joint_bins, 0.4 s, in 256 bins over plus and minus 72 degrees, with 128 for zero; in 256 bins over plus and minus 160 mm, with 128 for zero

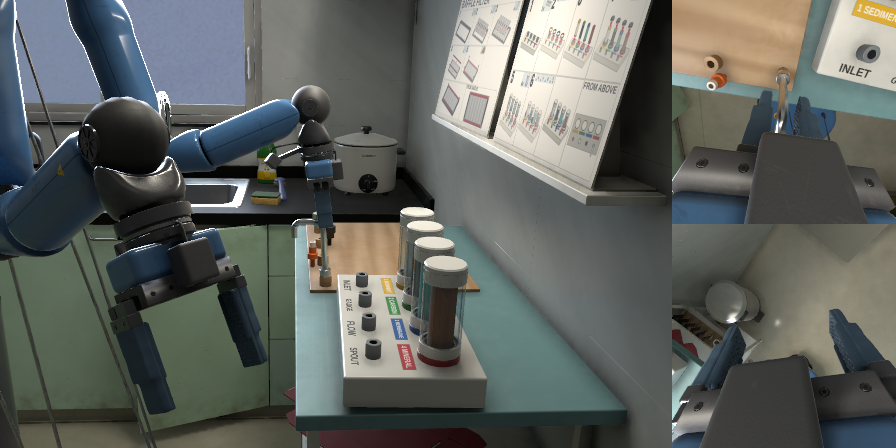R joints 42 -5 127 -1 -94 1, 377 -486 202, 34 -32 -88, -68 -73 0, 94. L joints -3 9 105 0 -106 3, 510 191 150, 14 0 -99, 0 -100 0, 27. Torso joints 824. Base. Camera 455 -972 486, 6 96 -28, 100 -6 2

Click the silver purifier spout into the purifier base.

128 128 128 128 128 128 255 128 126 120 128 138 128 72 128 128 128 128
